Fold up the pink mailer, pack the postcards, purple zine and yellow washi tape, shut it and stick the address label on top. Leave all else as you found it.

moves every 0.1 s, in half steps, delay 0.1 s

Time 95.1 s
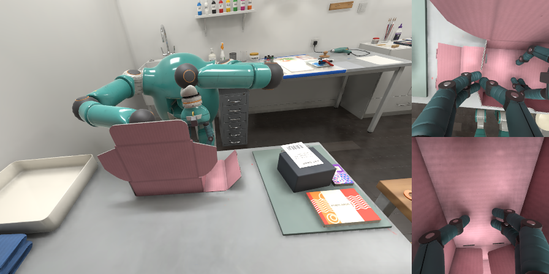C534 R462617366521598503499497600037t500472645i512528646m488526647e385564403 L488595371509597476400509497000t500506646i512495647m488494647e551552413

Rt500501500 Lt500490495i500509496m500508497
R500504500t500501500 Lt500489494i500510495m500509496
Lt500490495i500509496
Lt500493497i500506498m500505498
Rt500499500 Lt500499500i500501500m500500501
Rm500501500 L500500500m500500501
Lt500499500i500501500m500500499
Lm500501499
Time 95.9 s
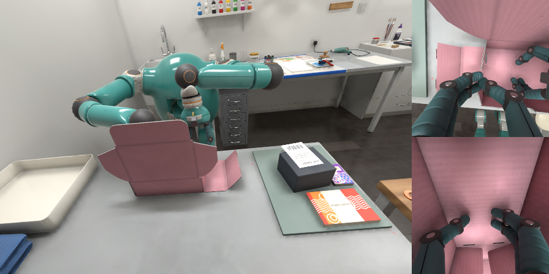C534 R462617366521598503499497600037t500472645i512527646m488527647e385564403 L488594371509597476400508497000t500505645i512496647m488495646e551552413

Ri500501501
Li500502499
hold
hold
hold
L499500502
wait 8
L503484499501500503500
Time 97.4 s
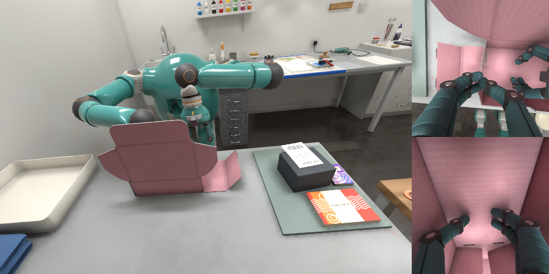C534 R462617366521598503499497600037t500472645i512526646m488527647e386564403 L488594371509597476400508497000t500505645i512496647m488495646e551552413

L507468499502500505500t500503500i500497500m500497500
L519472499505502512500t500514501i500487501m500487501
L530486500508504520500t500520500i500481500m500483500
L537494499509504525500t500521500i500482500m500480500
L539496498508502527500i500485500
